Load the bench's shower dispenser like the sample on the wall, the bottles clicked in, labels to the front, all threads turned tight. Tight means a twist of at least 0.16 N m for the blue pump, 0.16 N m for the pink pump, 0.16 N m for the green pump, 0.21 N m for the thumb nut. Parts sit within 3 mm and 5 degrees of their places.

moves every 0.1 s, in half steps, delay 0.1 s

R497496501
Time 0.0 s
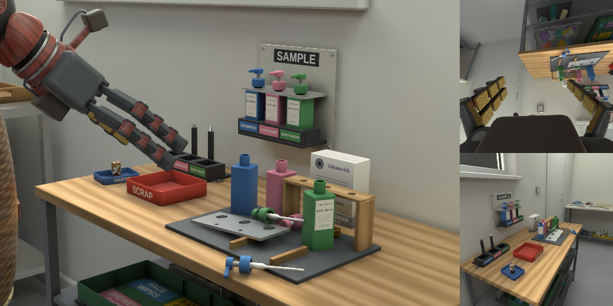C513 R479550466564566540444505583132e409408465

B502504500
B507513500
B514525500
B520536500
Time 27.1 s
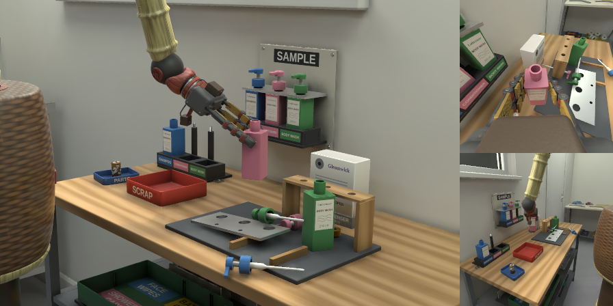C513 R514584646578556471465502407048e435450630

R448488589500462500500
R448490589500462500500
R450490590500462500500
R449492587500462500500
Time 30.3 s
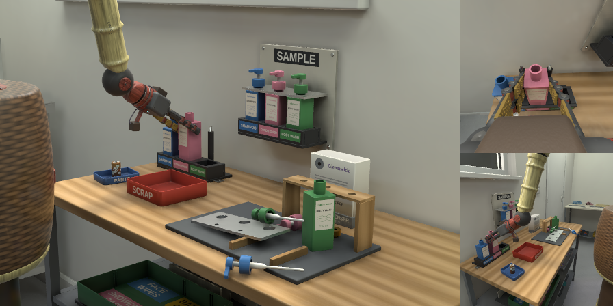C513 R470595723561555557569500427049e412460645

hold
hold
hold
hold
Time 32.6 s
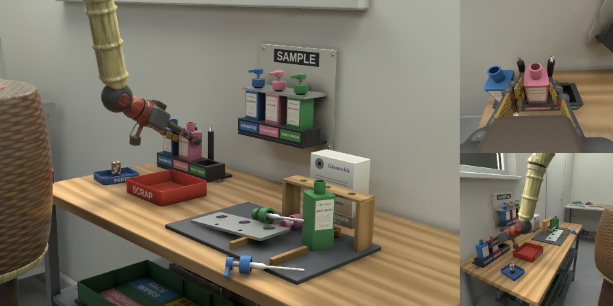C513 R470602724562551559569500427049e413470648

hold
hold
R496530490493500506490
R496532490
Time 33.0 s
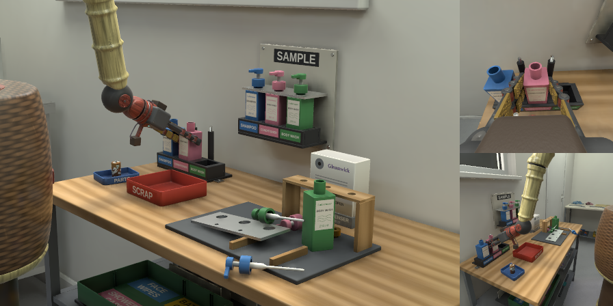C513 R470602724562551559569501427049e413470648

R494534489
R494534489
R494534489
hold
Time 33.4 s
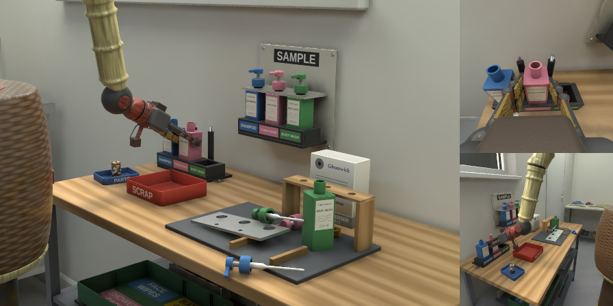C513 R470603724563551559568500427049e413471648

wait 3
R494534489
R494538489
R494540489
R494542489
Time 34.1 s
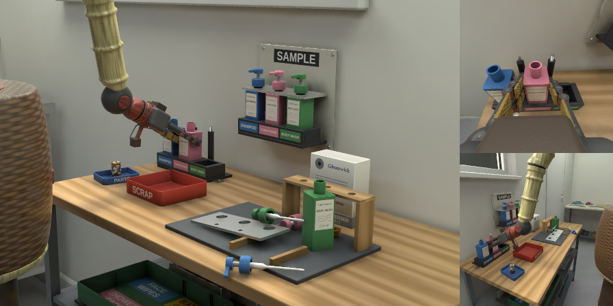C513 R470603724563551559568500427049e413472648

hold
hold
R494546489
R494548489
R494550489
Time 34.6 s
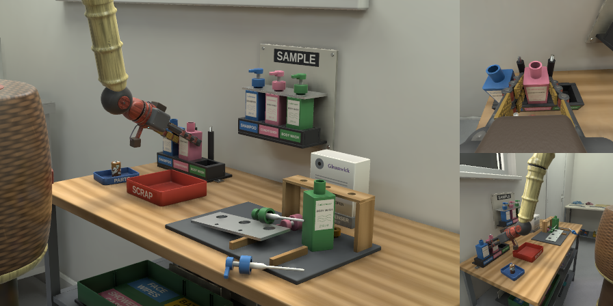C513 R470603724563550559568500427049e413472649

R494552489
hold
R494552489
Re514516508
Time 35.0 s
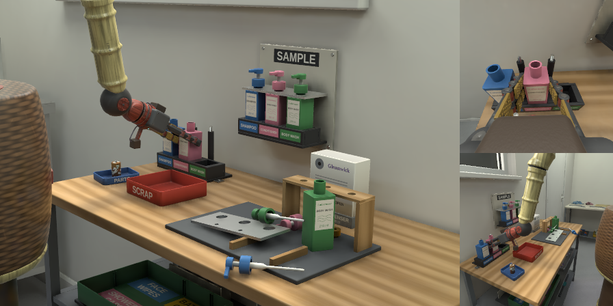C513 R470603724564549560568500427049e413473649

R494552489491498511500
hold
hold
R494554489
R494558489
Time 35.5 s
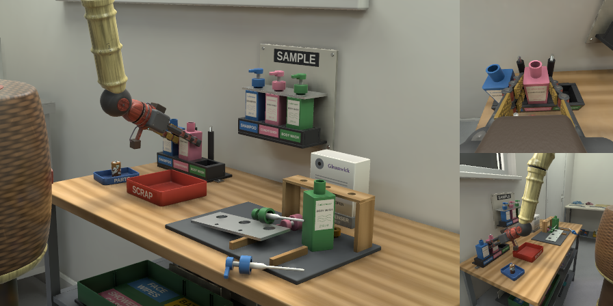C513 R470603724563549560568501427049e413473649

R494558489
R494558489
R497554492
hold
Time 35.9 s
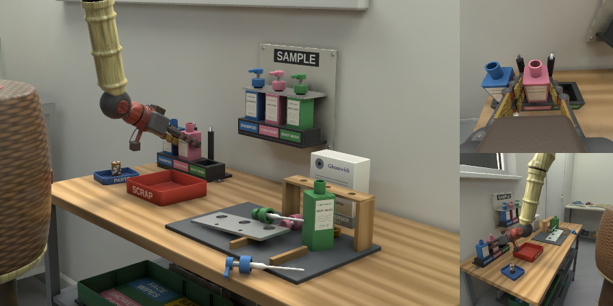C513 R470604723563549560569501427049e414474649

hold
hold
R497532492
R497512492
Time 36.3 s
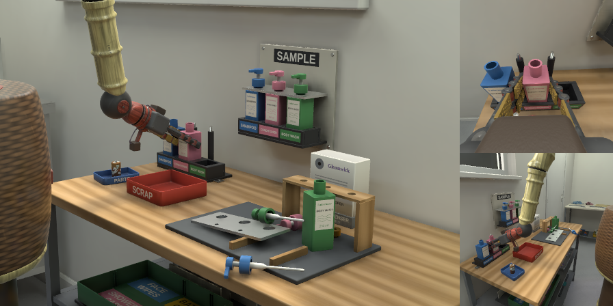C513 R470605723563549560568501427049e414474649

R497492492
R495474491
R494468493
R494464493
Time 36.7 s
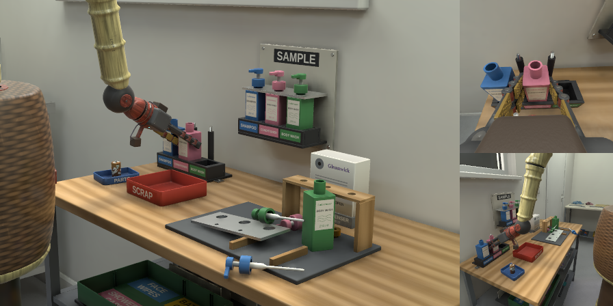C513 R470604723560555557569501427049e414468648

hold
hold
hold
hold
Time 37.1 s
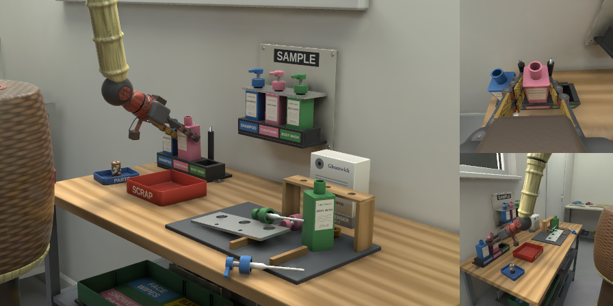C513 R469599723561554559569501427049e413465647

R503498499
R503490499500498500500
R501482498
R499482497
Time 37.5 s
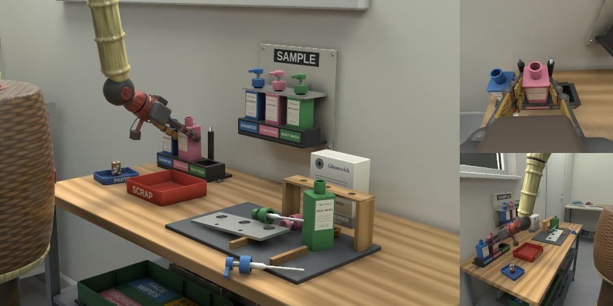C513 R470600723560555558569501428049e413465647

R501486498
hold
hold
hold
